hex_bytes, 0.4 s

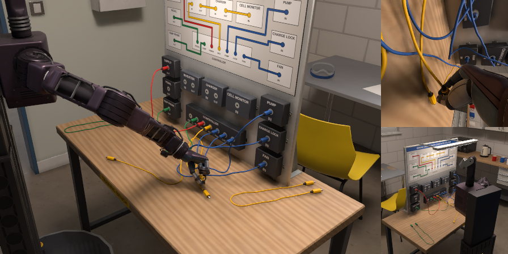R 43 727 1035, 26 77 -59, 91 1 41, 0, tips 12 30 104, 15 41 104, 6 38 54, -8 36 48, -18 35 44. Base. Camera 1568, 0 45 89, 100 0 0

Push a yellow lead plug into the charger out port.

800800800800800800CF57FF7C38047F98538048007FA8438017F78368047F3834800800800
